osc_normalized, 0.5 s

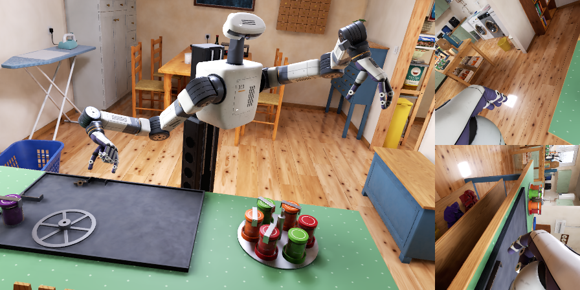R -87 -580 50, 40 -59 -70, 83 55 0, 52, tips 15 1 124, 15 93 125, 6 43 74, -10 40 66, -21 39 60. L 629 -19 414, 0 0 -100, -100 0 0, 96, tips 15 12 123, 21 -106 124, 4 -106 125, -13 -107 122, -28 -104 102. Base. Camera 920 -1146 684, -57 71 -42, 75 65 9

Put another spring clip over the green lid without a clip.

[0.059, -0.107, -0.120, 0.013, 0.005, 0.000, -0.08, 0.000, 0.000, 0.000, 0.000, 0.000, 0.000, 0.000, 0.000, 0.000, 0.000, 0.000, 0.000, 0.000, 0.000, 0.000, 0.000, 0.000, 0.000, 0.000, 0.000, 0.000, -1.00, 0.000, 0.000, 0.000, 0.000, 0.000, 0.000, 0.000, 0.000, 0.000, 0.000, 0.000, 0.000, 0.000, 0.000, 0.000, 0.000, 0.000, 0.000]
